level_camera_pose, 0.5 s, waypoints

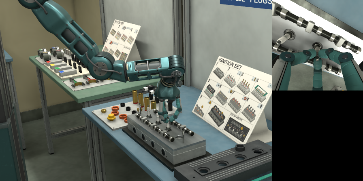R 91 601 1383, 0 100 0, 40 0 -92, 7, tips 0 -12 151, 9 5 150, -11 6 151. Base. Camera 715, -2 33 95, 100 6 0
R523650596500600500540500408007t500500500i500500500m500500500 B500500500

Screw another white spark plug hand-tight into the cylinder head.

R522650596500600500448500415000t500508496i489494494m512493493
